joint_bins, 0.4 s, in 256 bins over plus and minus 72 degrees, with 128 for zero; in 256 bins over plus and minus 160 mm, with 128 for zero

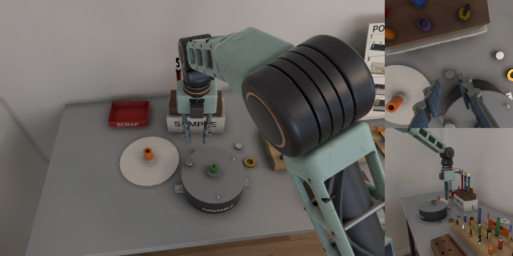R joints -7 31 -32 95 19 59 16, 523 -145 79, 1 0 -100, -73 -68 -1, 36. Torso joints 242. Base. Camera 183 225 695, 45 -47 -76, -73 -68 -2

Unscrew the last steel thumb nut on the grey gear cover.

110 123 110 130 131 136 202 66 128 128 128 128
